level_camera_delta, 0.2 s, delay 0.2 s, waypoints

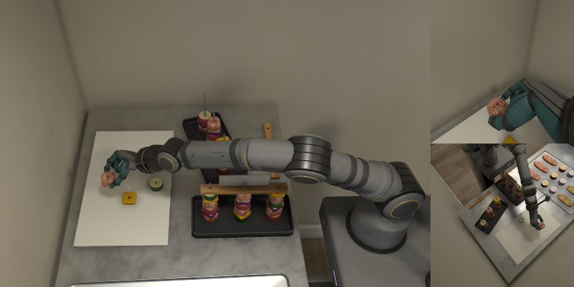R -259 956 730, -61 73 -31, -46 0 89, 19, tips 13 17 104, 13 60 105, 6 37 56. Base. Camera 1055, 1 75 66, 100 -1 0

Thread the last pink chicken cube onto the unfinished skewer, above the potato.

R541476559500500499486t501514497i501488497m500500499 B500500500
